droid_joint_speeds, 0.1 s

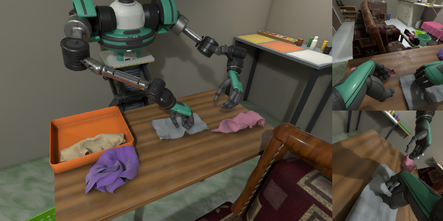R joints 88 20 -96 65 113 -48 -51, 577 25 15, 1 1 -100, 11 99 1, 15, tips 15 34 123, 21 63 125, 4 65 125, -12 60 121, -28 61 109. L joints 49 43 -29 89 69 -66 34, 610 193 101, -12 -58 -81, -99 0 15, 32, tips 15 -23 124, 21 -70 126, 4 -70 125, -13 -70 122, -28 -73 109. Torso joints 199. Base. Camera 1140 -333 541, -73 38 -56, 46 89 1

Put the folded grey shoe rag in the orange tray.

[0.02, 0.01, 0.01, 0.02, 0.00, -0.01, 0.02, 0.84, 0.000, 0.009, -0.010, 0.000, 0.020, -0.010, 0.000, 0.038, -0.008, 0.000, -0.019, 0.000, 0.000, -0.019, 0.000, 0.00, 0.00, 0.00, 0.00, 0.00, 0.00, 0.00, 0.66, 0.000, 0.000, 0.000, 0.000, 0.000, 0.000, 0.000, 0.000, 0.000, 0.000, 0.000, 0.000, 0.000, 0.000, 0.000, 0.000, 0.000, 0.000, 0.00]
